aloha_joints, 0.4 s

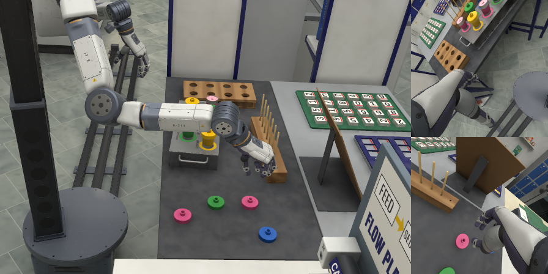R joints 6 44 20 73 49 -60 -13, 508 -624 128, 3 4 -100, 97 -26 2, 27, tips 15 26 124, 24 68 125, 6 68 125, -10 40 66, -21 39 59. L joints 14 36 -61 139 18 -94 37, 267 82 130, -23 18 -96, -78 55 29, 96, tips 15 12 123, 21 -106 124, 4 -106 125, -13 -107 122, -28 -104 102. Torso joints 850. Base. Camera 1 -1544 953, 29 77 -57, 95 -30 7
[0.245, 0.630, -1.065, 2.420, 0.315, -1.646, 0.644, 1.00, 0.015, 0.012, 0.123, 0.021, -0.106, 0.124, 0.004, -0.106, 0.125, -0.013, -0.107, 0.122, -0.028, -0.104, 0.102, 0.110, 0.774, 0.354, 1.280, 0.853, -1.051, -0.222, 0.28, 0.015, 0.026, 0.124, 0.024, 0.068, 0.125, 0.006, 0.068, 0.125, -0.010, 0.040, 0.066, -0.021, 0.039, 0.059, 0.850, 0.000, 0.000, 0.000]

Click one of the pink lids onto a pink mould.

[0.244, 0.630, -1.065, 2.421, 0.315, -1.646, 0.644, 1.00, 0.015, 0.012, 0.123, 0.021, -0.106, 0.124, 0.004, -0.106, 0.125, -0.013, -0.107, 0.122, -0.028, -0.104, 0.102, 0.140, 0.709, 0.310, 1.114, 0.859, -0.902, -0.337, 0.28, 0.015, 0.026, 0.124, 0.024, 0.068, 0.125, 0.006, 0.068, 0.125, -0.010, 0.040, 0.066, -0.021, 0.039, 0.059, 0.850, 0.000, 0.000, 0.000]
